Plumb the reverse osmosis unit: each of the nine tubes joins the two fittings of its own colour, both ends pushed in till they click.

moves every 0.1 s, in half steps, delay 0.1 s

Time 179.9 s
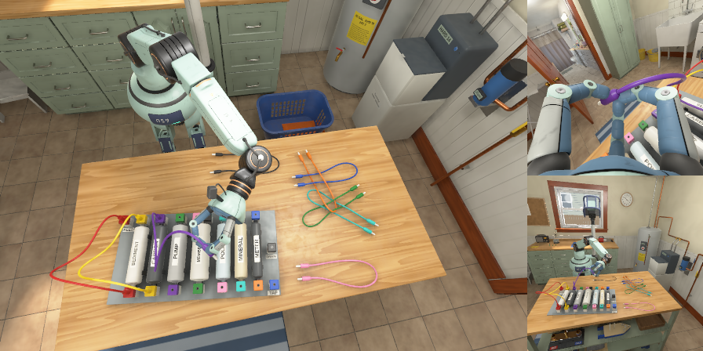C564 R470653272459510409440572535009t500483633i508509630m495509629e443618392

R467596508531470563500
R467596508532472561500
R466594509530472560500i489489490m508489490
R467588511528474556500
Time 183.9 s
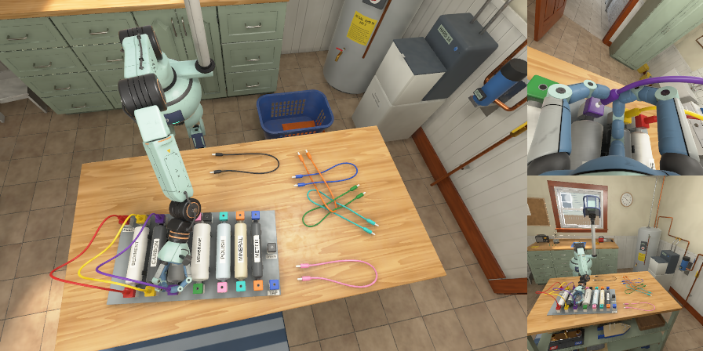C564 R435711253485530406402481509009t500483633i508508630m495509629e421634373

R498508499
R497506498
R498506496
R500508497
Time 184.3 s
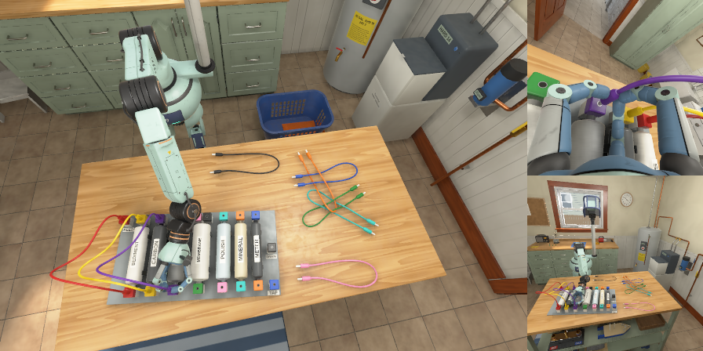C564 R435712252485530406402481509009t500483633i508508630m495509629e421635372

R500510500
R500510503
R502514501
R500516500
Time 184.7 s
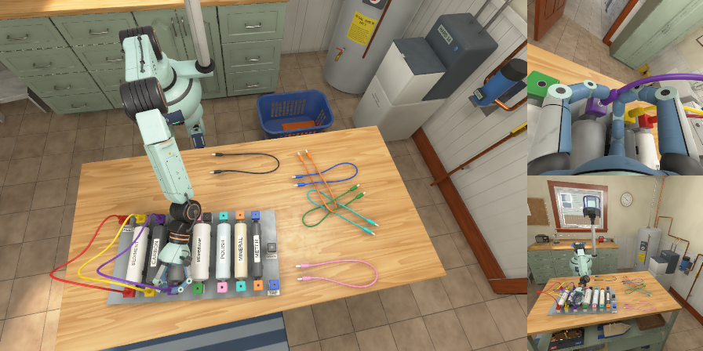C564 R435713252485530406402482510009t500483632i509508630m496509629e421637372

hold
hold
hold
R500512500513500500500t500521485i483485484m514485483
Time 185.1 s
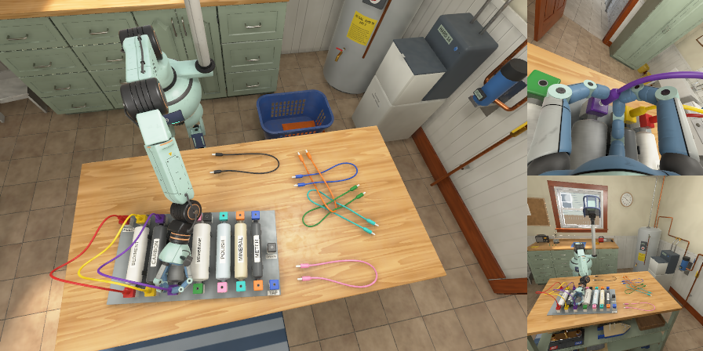C564 R435714252485530406402482509009t500483632i509508630m496508629e421637372

R498506499521500498500t500523482i480484479m517483479
R497504500522500497500t500523481m517483478
R497506500522500497500
R499512502515500496500
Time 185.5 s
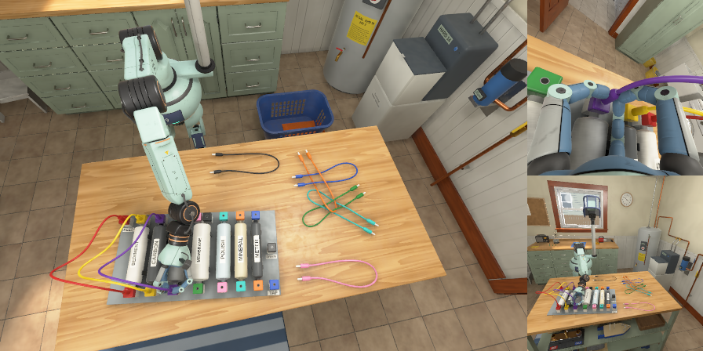C564 R435715252486541410402482507009t500483633i508508630m496508629e420634372

R498518503506500499500
R498526503
R498532503
R498538503t500523482i478485478m517484478
